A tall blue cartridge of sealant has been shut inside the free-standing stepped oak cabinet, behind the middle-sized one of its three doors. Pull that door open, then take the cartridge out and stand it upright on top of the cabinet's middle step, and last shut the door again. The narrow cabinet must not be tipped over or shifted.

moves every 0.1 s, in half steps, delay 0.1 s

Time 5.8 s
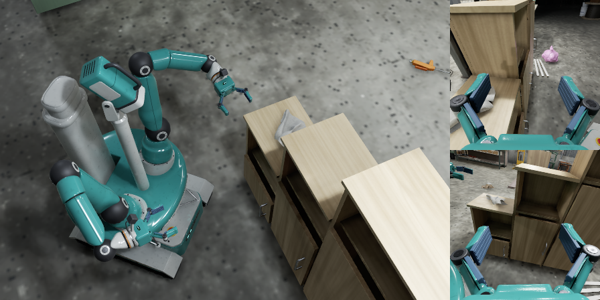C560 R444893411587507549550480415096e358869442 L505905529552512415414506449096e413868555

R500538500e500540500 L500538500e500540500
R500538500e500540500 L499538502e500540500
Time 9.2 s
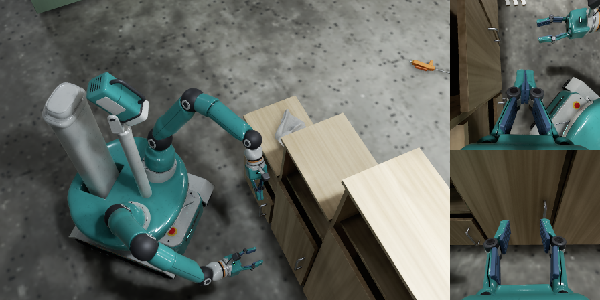C560 R520986406587531539541500409045e422914393 L522941450511582443405492470000e462895530

R575570492498512506500 L515514425516492502500
R573570494498514506500 L517516427514490501500
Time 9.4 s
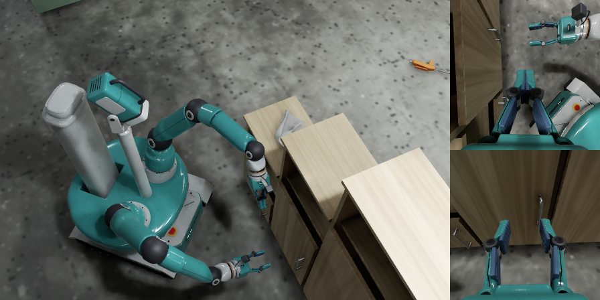C560 R528994406587533536537501407045e429921393 L524942441512586450406494467000e465899520

R569566493498514503500 L516514431512488497500
R561558494498512503500 L512510439509488495500
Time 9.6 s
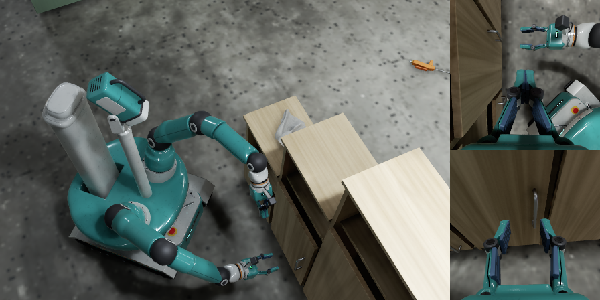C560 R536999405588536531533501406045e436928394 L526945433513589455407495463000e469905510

R548544494499510502500 L510508452505490497500
R534528496497508500500 L507504468502494497500
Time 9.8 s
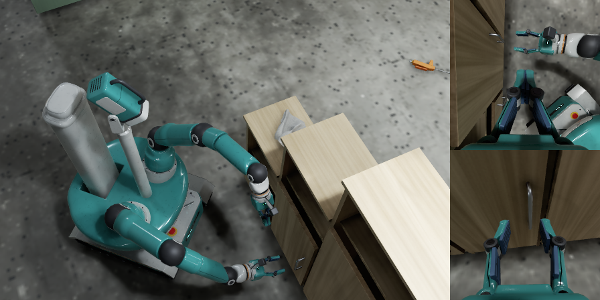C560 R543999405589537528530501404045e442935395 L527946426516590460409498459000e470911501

R518512496 L502500484500496497500
hold
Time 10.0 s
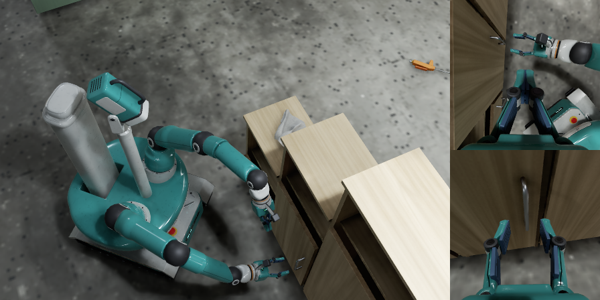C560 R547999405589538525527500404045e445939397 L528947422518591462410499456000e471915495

L500496500
hold
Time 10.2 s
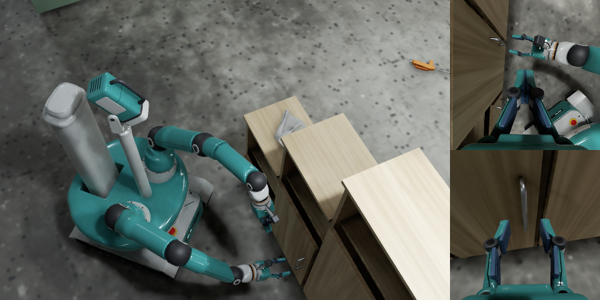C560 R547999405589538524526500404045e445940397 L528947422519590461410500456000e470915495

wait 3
R498496499 L499494502
R498494499
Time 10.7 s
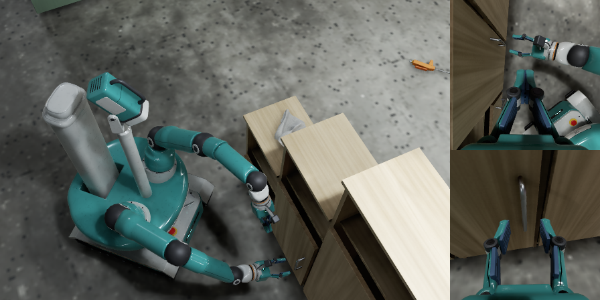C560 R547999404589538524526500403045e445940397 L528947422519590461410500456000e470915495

L500494500
hold
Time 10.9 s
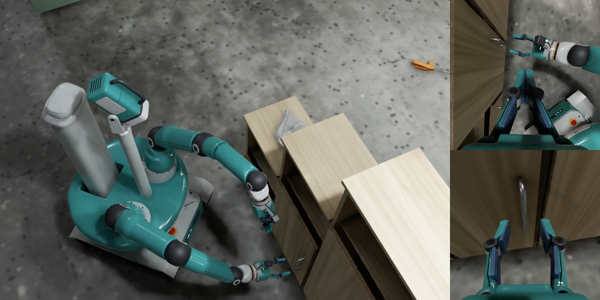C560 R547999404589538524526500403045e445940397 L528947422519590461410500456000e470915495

hold
hold
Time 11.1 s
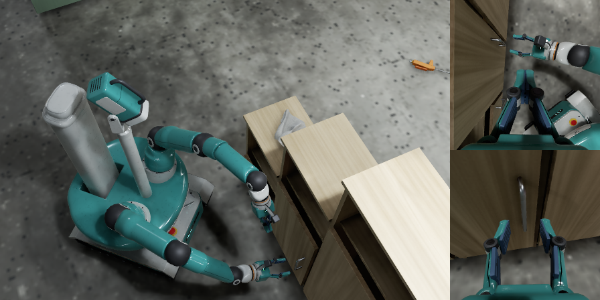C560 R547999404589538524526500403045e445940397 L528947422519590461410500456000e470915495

R516504505
R534510511
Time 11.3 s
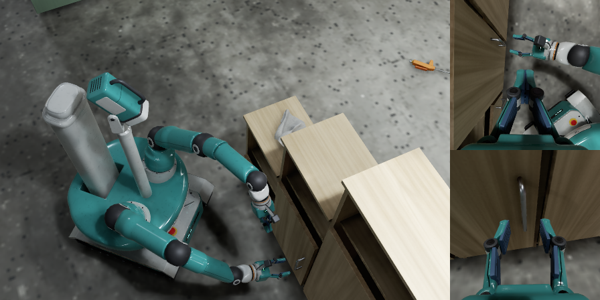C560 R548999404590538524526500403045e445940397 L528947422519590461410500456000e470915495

R545516514
R547516514
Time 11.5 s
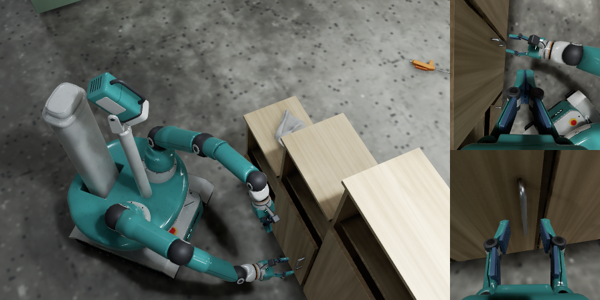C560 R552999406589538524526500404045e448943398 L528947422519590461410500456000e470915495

R542514515
R533510510
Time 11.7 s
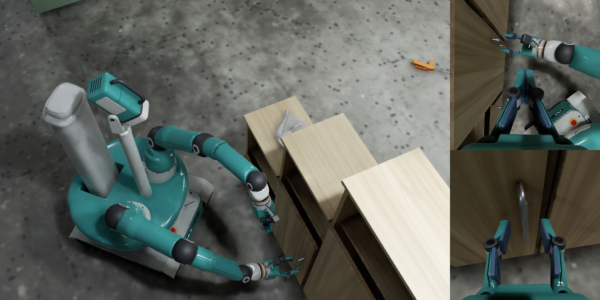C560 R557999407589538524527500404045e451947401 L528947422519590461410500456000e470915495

R518504504
R504498501
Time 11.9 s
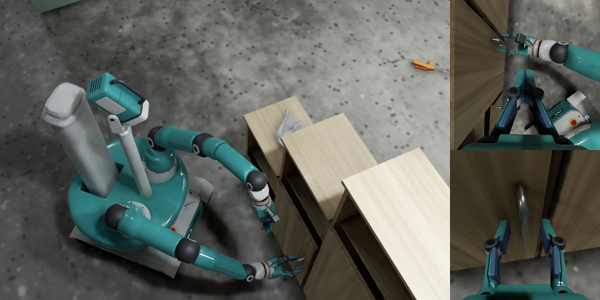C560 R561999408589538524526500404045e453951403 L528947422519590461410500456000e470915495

hold
R500496500500500500460
R500496500500500500460
